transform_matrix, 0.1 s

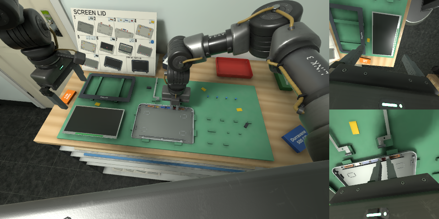R 497 -103 41, 0 0 -100, -23 -97 0, 15. L 477 249 234, 0 0 -100, -94 34 0, 110. Base. Head -7 58. Camera 119 -9 631, 53 -7 -85, -13 -99 0
right matrix: 0.973 -0.231 -0.001 0.497 -0.231 -0.973 0.001 -0.103 -0.001 -0.001 -1.000 0.041; gripper: 0.015
left matrix: -0.343 -0.939 -0.004 0.477 -0.939 0.343 -0.004 0.249 0.005 0.002 -1.000 0.234; gripper: 0.110
base: 0.000 0.000 0.000
head: -0.126 1.007

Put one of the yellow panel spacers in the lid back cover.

right matrix: 0.967 -0.253 -0.002 0.501 -0.253 -0.967 0.000 -0.109 -0.002 0.000 -1.000 0.055; gripper: 0.036
left matrix: -0.343 -0.939 -0.003 0.477 -0.939 0.343 -0.003 0.249 0.004 0.002 -1.000 0.234
head: -0.123 1.007
